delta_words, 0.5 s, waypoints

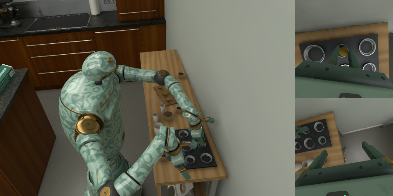R 112 844 592, 38 92 3, 8 0 -100, 110. L 247 979 832, 34 94 -9, -27 0 -96, 28. Base. Camera 1028, -4 62 79, 100 6 0

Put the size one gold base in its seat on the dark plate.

R right 0 L right 1 down 12 away 5 close 28
